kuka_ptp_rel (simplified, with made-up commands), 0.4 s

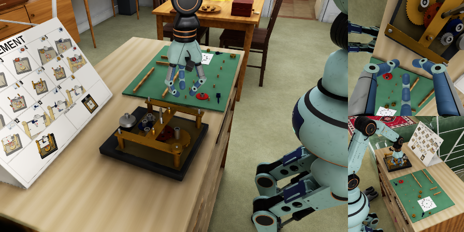R joints -22 19 109 -2 44 28, 412 174 108, -1 3 -100, 100 -9 -1, 34, tips 0 -25 147, 21 12 147, -21 13 146. Torso joints 268. Base. Camera 240 786 500, 25 -75 -61, -95 -31 -1

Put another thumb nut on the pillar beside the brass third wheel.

PTP_REL {A1 14.35, A2 0.32, A3 1.52, A4 2.30, A5 -2.47, A6 -10.56}
GRIP(33.7)
